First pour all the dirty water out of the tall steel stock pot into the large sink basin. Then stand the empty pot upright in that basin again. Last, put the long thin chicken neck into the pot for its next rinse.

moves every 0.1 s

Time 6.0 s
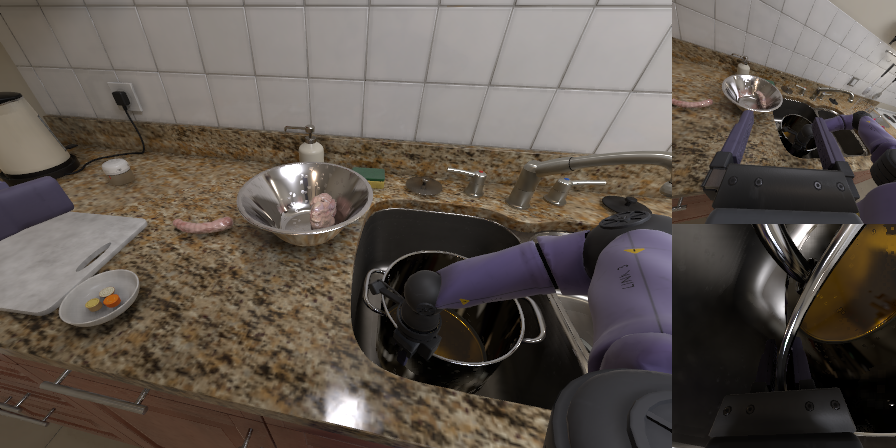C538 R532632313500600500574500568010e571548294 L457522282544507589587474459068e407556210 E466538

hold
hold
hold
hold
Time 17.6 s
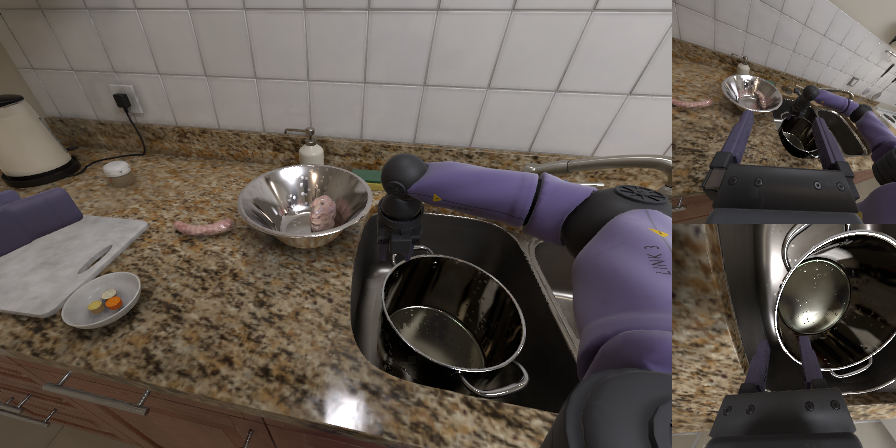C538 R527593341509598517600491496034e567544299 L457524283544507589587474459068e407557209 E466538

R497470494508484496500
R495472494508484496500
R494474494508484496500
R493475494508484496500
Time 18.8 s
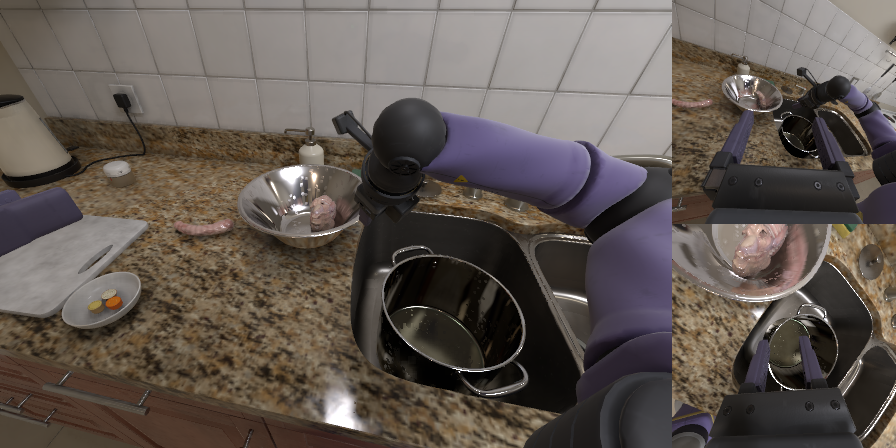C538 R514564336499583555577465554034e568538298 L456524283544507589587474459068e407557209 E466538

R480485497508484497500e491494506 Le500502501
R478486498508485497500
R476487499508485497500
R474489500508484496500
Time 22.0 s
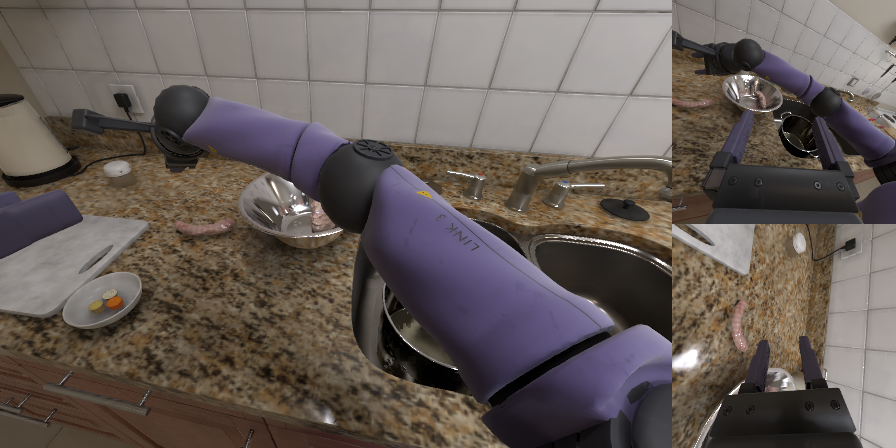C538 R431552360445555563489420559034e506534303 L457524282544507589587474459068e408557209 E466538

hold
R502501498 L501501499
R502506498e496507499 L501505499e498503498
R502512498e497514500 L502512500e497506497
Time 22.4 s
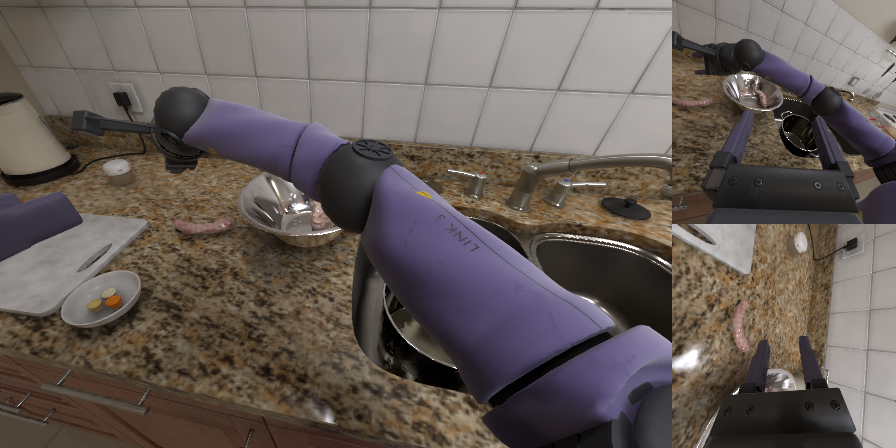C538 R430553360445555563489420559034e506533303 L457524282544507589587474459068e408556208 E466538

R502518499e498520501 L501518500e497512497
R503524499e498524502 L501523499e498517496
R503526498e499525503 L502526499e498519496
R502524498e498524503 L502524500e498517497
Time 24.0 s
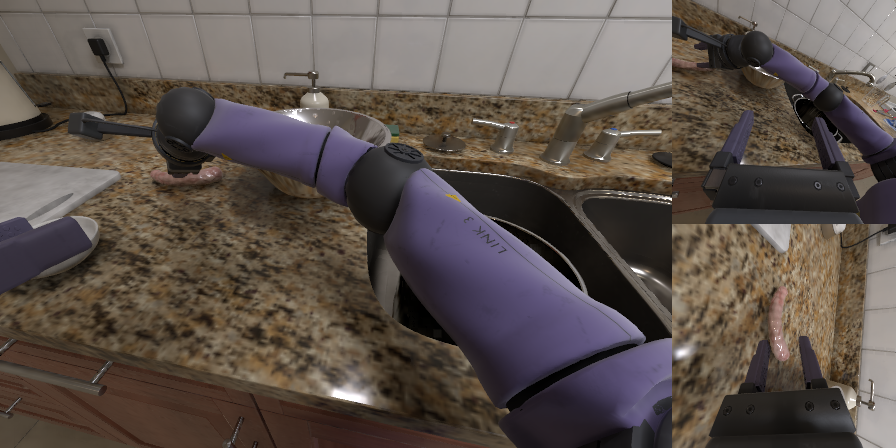C539 R434551354445555563489420559034e513535304 L458527280544510589587470460068e408552201 E466538

hold
hold
hold
hold
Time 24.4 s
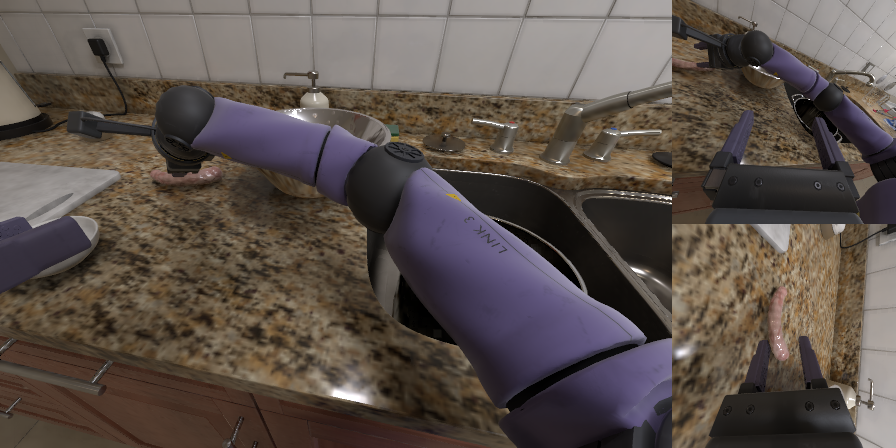C538 R434551354445554563489420559034e513535304 L458527280544510589587470460068e407552201 E466538

R499512505500500500497
R496524511499500501500
R495526513498500502500
R495523513
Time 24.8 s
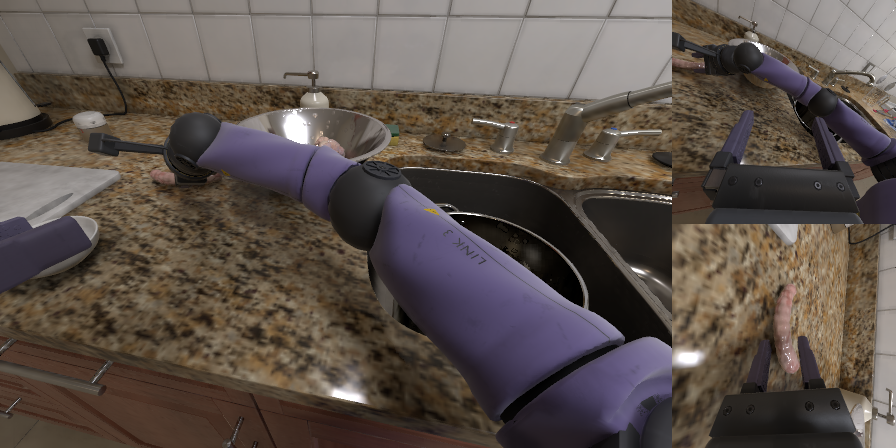C538 R432561359444555562490421561031e509539302 L458527280544510589587470460068e407552201 E466538

R497517513
R499511512500500500497
R501507506
R503507500500500500497
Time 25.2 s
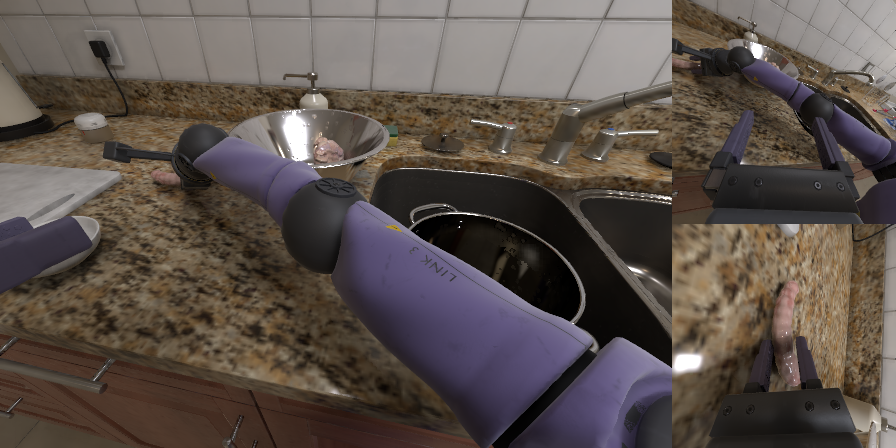C538 R430564365443555561490421561027e498540297 L458527280544509589587470460068e407552202 E466538

hold
R503505500500501500497
L502500500
R503505501500500500497
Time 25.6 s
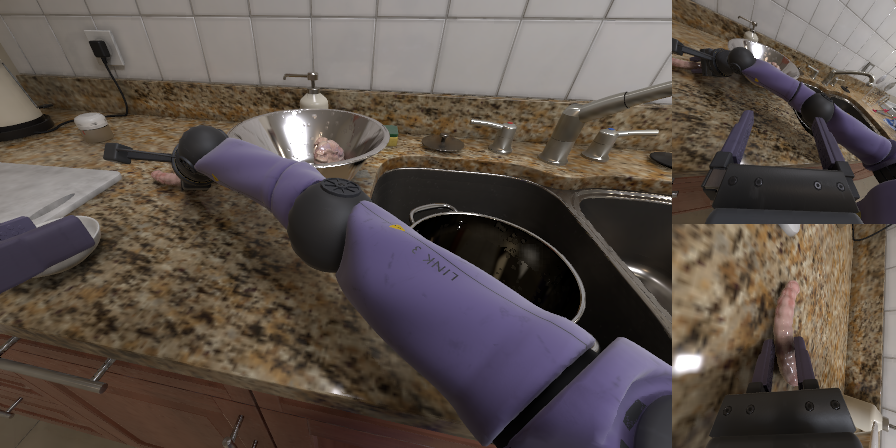C538 R430565364443555562490421561022e499541298 L458527281544510589587470460068e407553203 E466538

hold
R503505501500501500497
hold
hold
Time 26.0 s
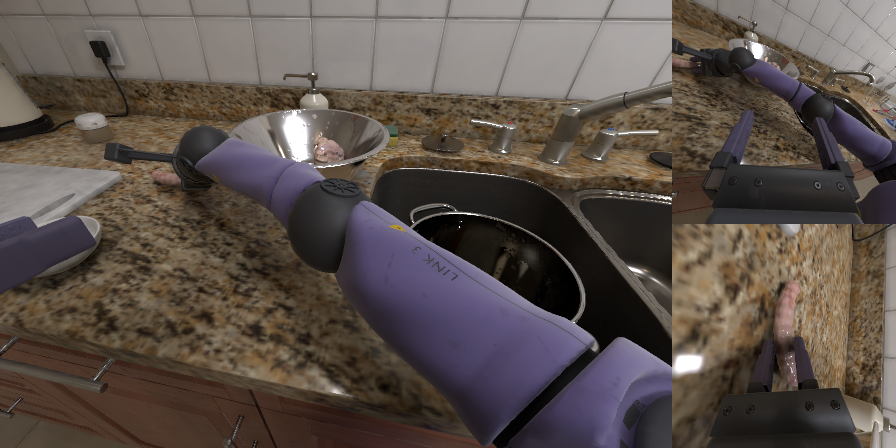C538 R430565365443555562491421561022e499541298 L458527281544510589587470460068e407553203 E466538

R504499494
R506495484500502499500
R510494471500503500500 L503498498500500500500
R514496461500505500497
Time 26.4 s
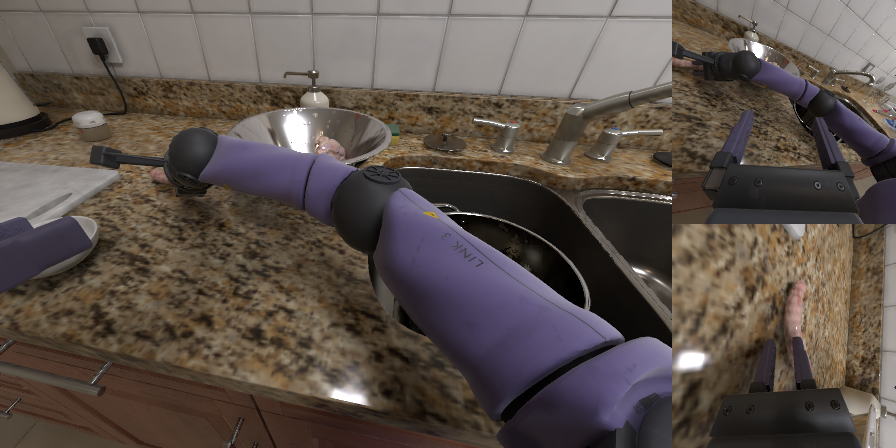C539 R433563355446555564492421561019e509540302 L458527280545510589586470460068e408552201 E466538

R517498458500506500500
R519499459500505500500
R521500460499505500500 L501500501
R521500465499506500497
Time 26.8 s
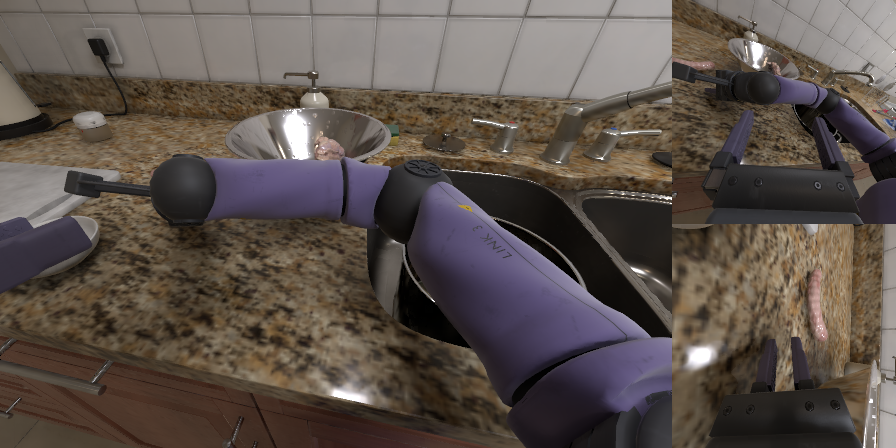C538 R440563339450555568497421562016e520541306 L458527280545510589586470460068e407552201 E466538

R513500480
R504501494500501500497
L501500499
R502499499500500499497
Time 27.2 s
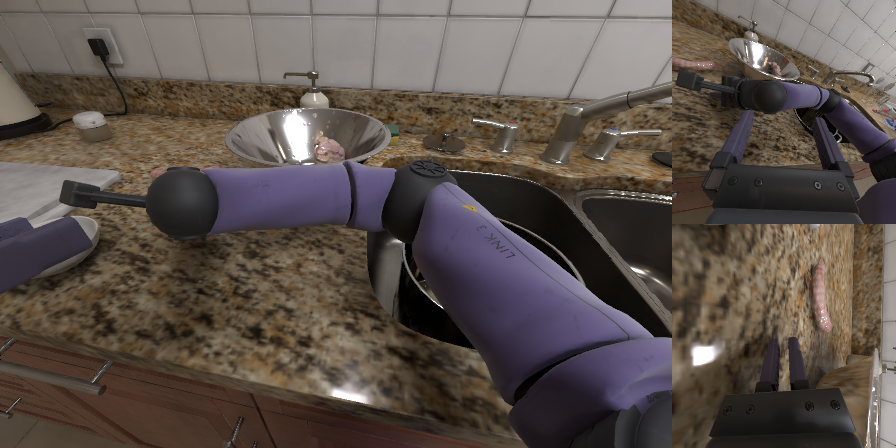C538 R443563335453555569499421562005e521541307 L458527280544510589587470460068e407552201 E466538

R502499499
R501499499500500500497
hold
R501498502499502502517
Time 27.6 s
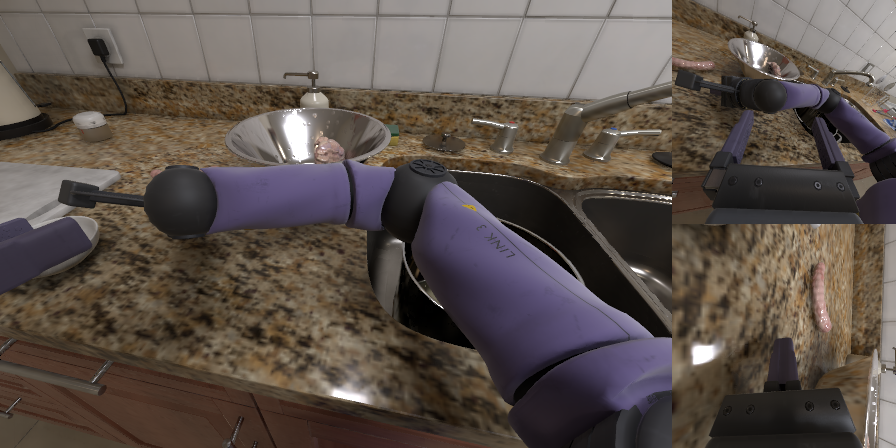C538 R442563335453555569499421562000e521541307 L458527280544510589587470460068e407552201 E466538

R499497506497506507500
R498496508495509512514
R499496509495510513500
R501497510495510513503
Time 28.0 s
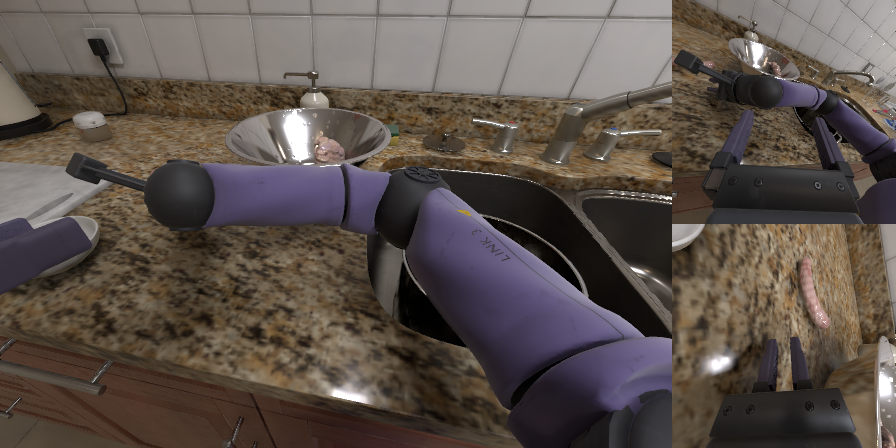C538 R441562338454553571518427566014e520542306 L458527280544510589587470460068e407552201 E466538

R502498511495510514500
R502499511495510514511
R502499510495510513500
R502499510495510513506
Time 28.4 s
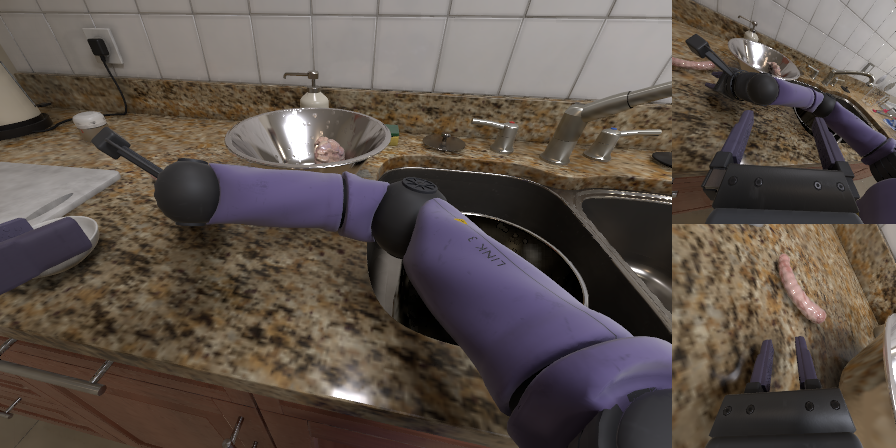C538 R442562344455548575545440566031e519545306 L458527280544510589587470460068e407552201 E466538

R502499510495511513500
R502499510495511513505
R502498510495510513500
R502499510495510513506
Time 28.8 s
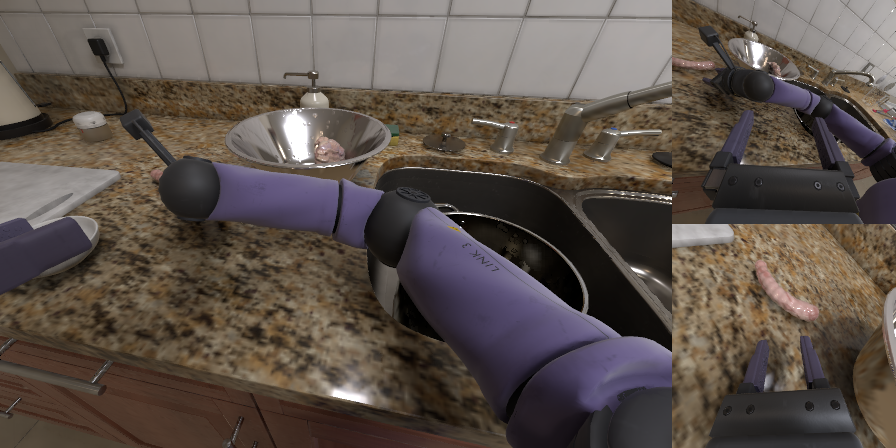C538 R442561349458546578566457561042e518548305 L458527280544510589587470460068e407552201 E466538

R502499510495510513500
R502499510495510513505e494499498
R503499510495510513500e496495499
R503499510494510513505e494494499
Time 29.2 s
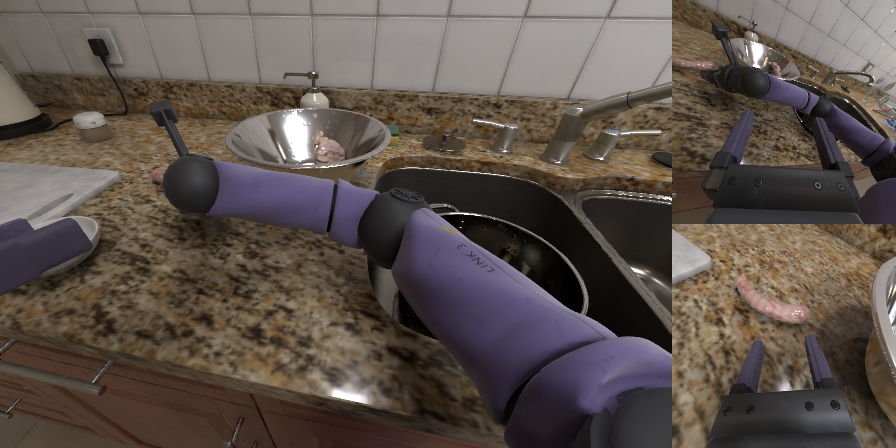C538 R442562354461544581581474553047e516548305 L458527280544510589587470460068e407552201 E466538

R502499510494510514500e493493499
R502498510495511513506e492496497
R502498510495510513500e491496497
R503500509495510513505e493496497
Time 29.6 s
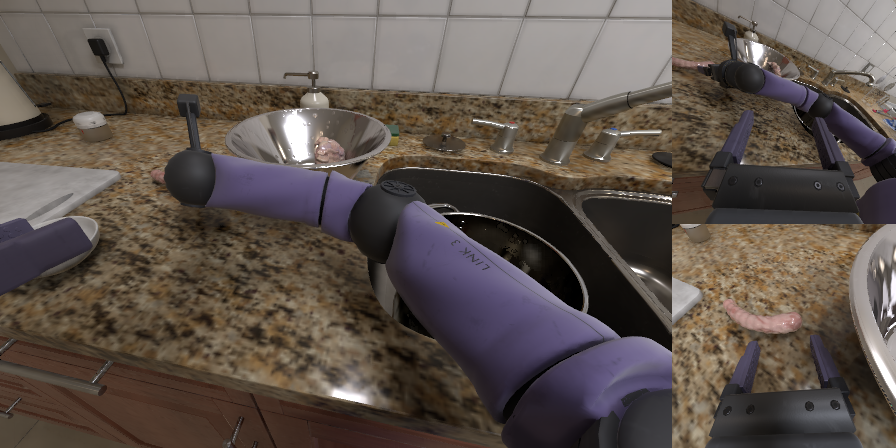C538 R443562359465544583592499539063e514545304 L458527280544510589587470460068e407552201 E466538

R503499509495510513500e491495497
R500499512495509513505e488495495
R496500518496507513500e481495492
R492501521498503511500e475496489
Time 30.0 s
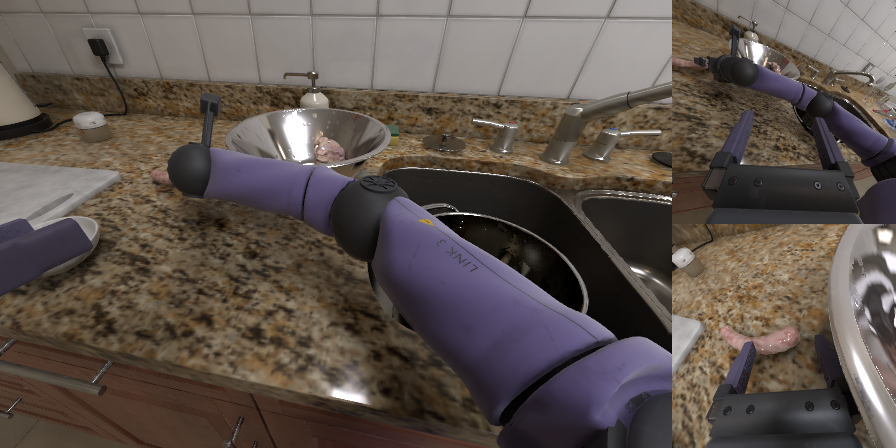C538 R441562367467543584594520527068e509543302 L458527280544510589587470460068e407552201 E466538

R489501521500498506500e467497482
R491500516502496503500
R498498506
hold
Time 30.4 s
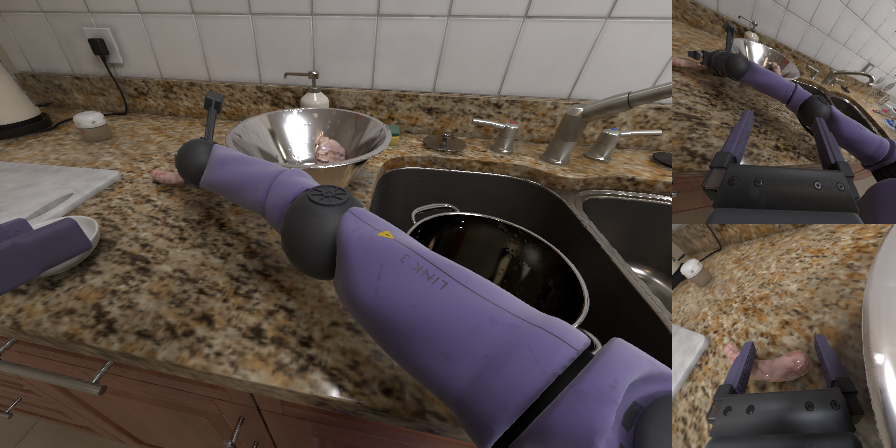C538 R437562373462540583592524530068e498542296 L458527280544510589587470460068e408552201 E466538

hold
R504499496
R501500494500498500500
R496500490499493499500
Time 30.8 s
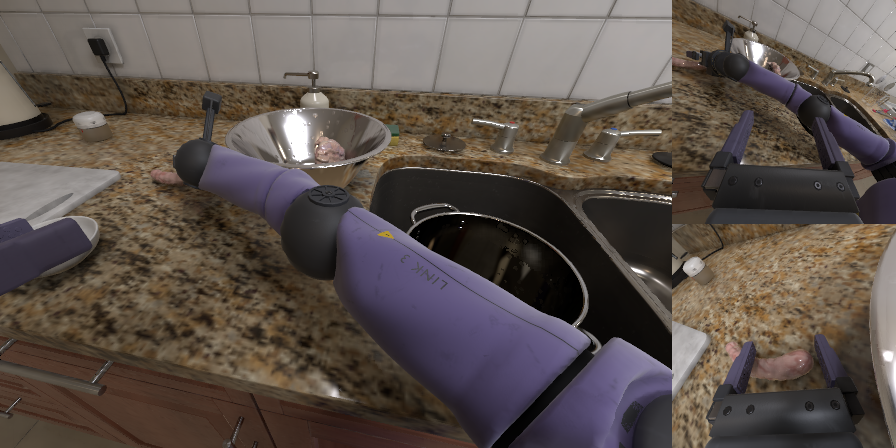C538 R436562372460540582591524533068e498542296 L458527280545510589586470460068e408552201 E466538

R492501486497489497500
R492501483496488495500
R494502481497487493500
R496502480497488492500
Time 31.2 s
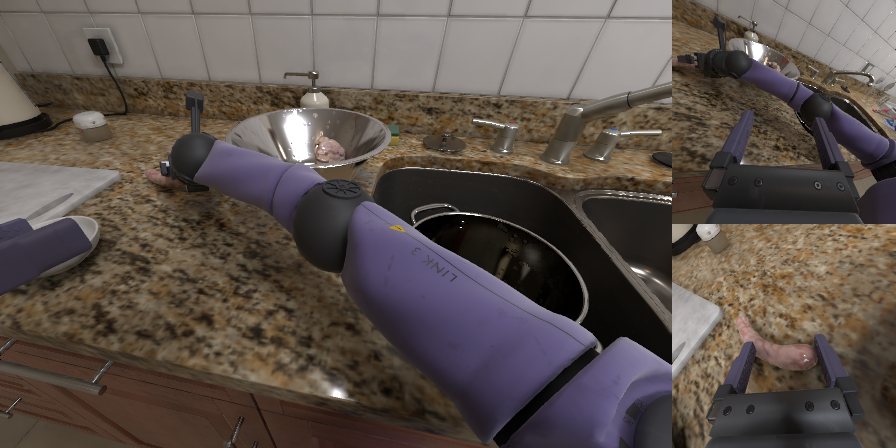C538 R431563366450548572586518548068e500541298 L458527280545510589586470460068e408552201 E466538

R496502480497489492500
R497502479499489492500
R498503479500489493500
R499503480500490494500
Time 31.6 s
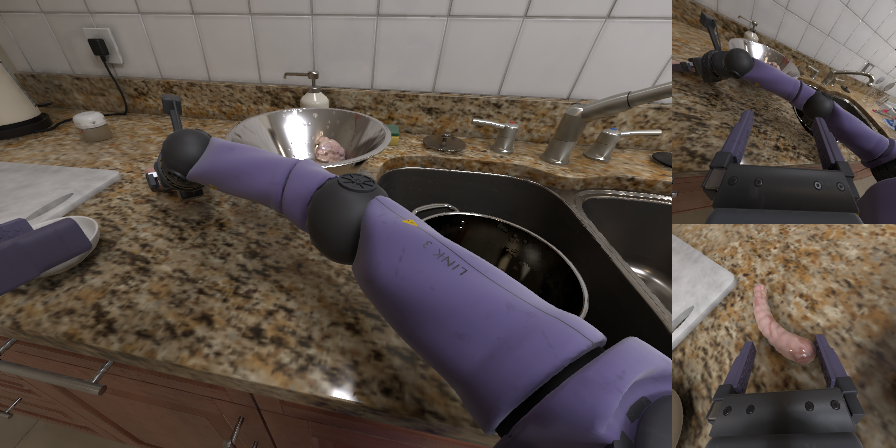C538 R429565358445556562578509562068e503541300 L458527280545510589586470460068e407552201 E466538

R500502480500491494500
R501502481501492495500
R501501484501494497500
R501501491
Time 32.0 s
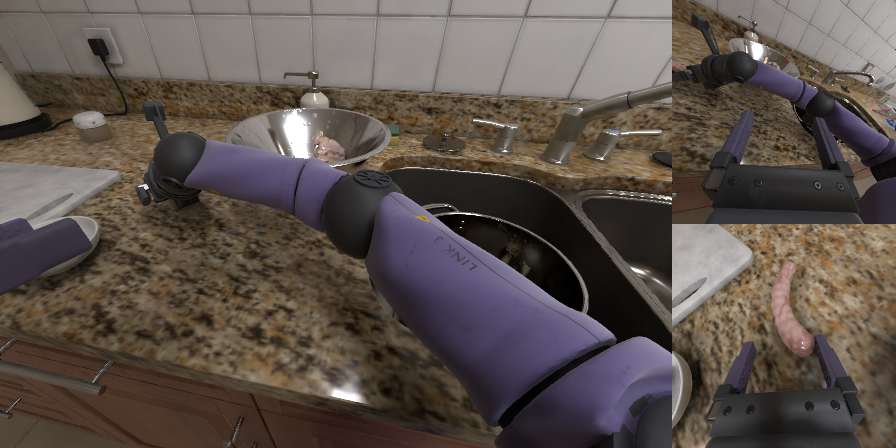C538 R428565351442559557572503569068e507541302 L458527280545510589586470460068e407552201 E466538

R502500496500499499500
hold
hold
R502499499500500501500
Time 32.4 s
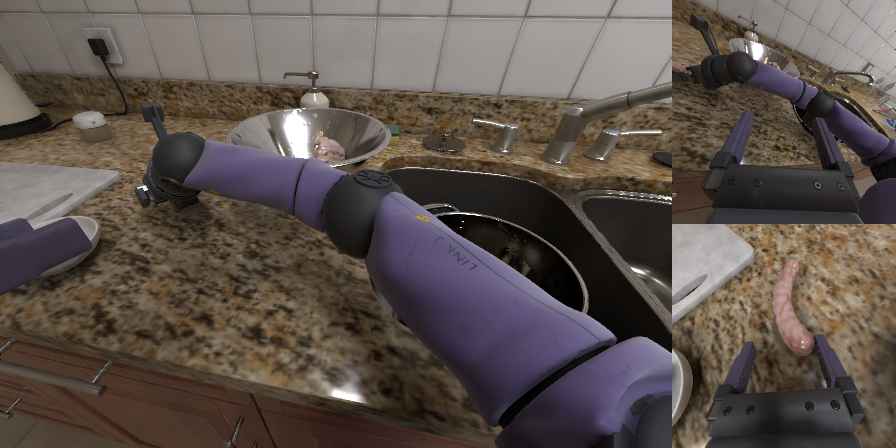C538 R428566351442559557571503570068e507541302 L458527280545510589586470460068e407552201 E466538

R502499499500500501496
R500500502501498501500
R497501506502495501496
R496502508503494501500
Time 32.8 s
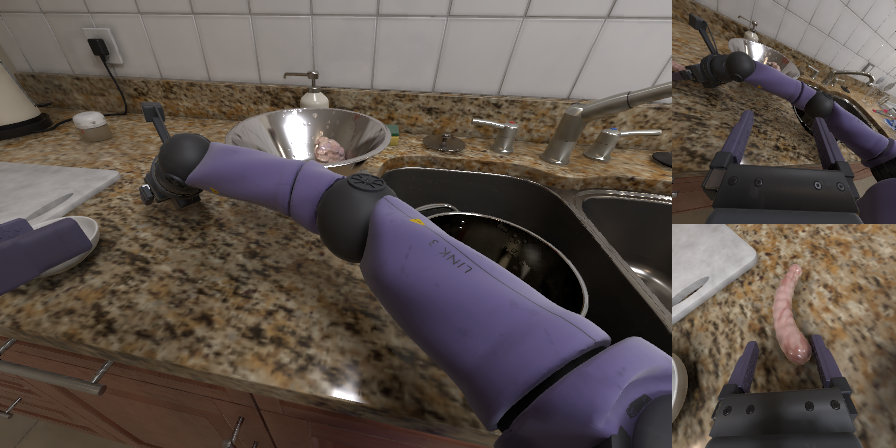C538 R426566353439557555568502573061e506542301 L458527280544510589587470460068e407552201 E466538

R496502508503494502497
R496501507503494502500
R498501507503494502500
R500501503
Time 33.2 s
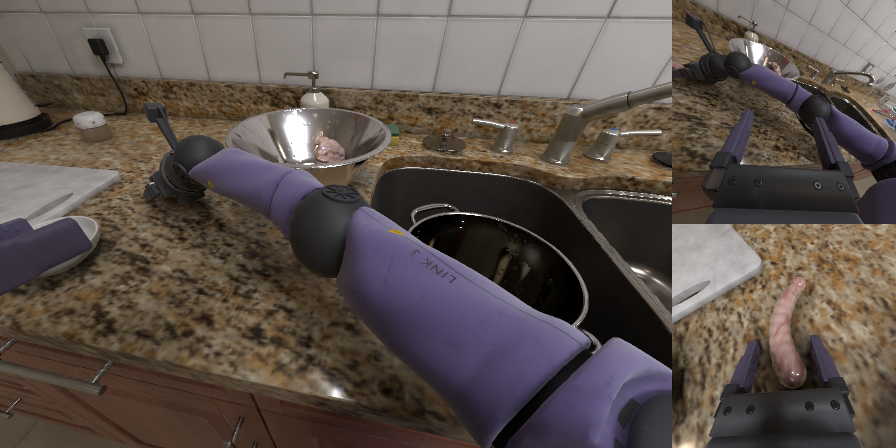C538 R423567358433554551561501579058e500542297 L458527280544510589587470460068e408552201 E466538

R503500498501499501500
R504499497
R504499497501500500495
hold
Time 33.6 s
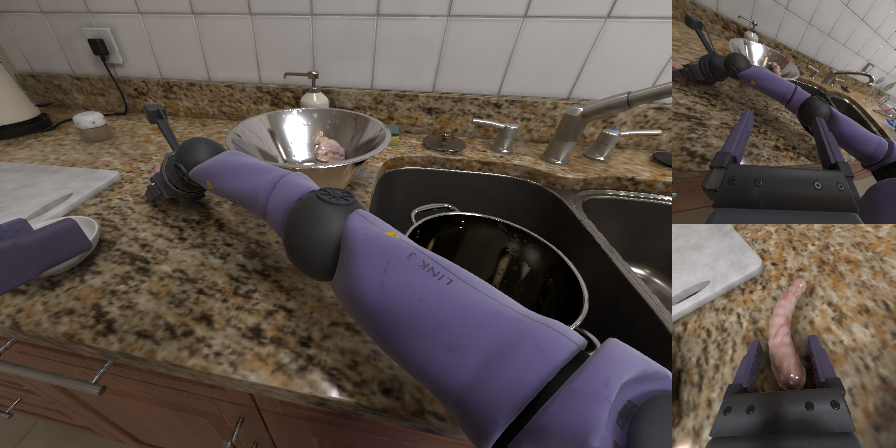C538 R423567358433553552561500580053e498543296 L458527280544510589587470460068e408552201 E466538

R504499497500500500495
hold
R504499496500500500495
hold
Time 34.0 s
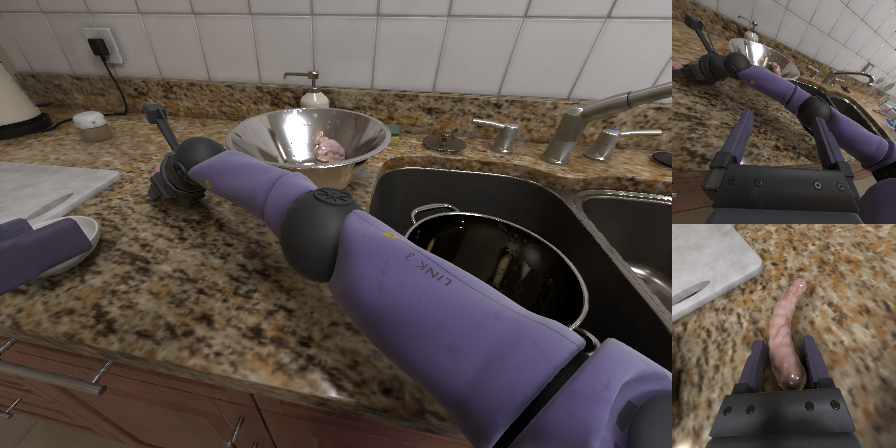C538 R423568358433553551560500580043e498542296 L458527280544510589587470460068e408552201 E466538

R505499496500500500495
hold
R504499497500500501495
hold
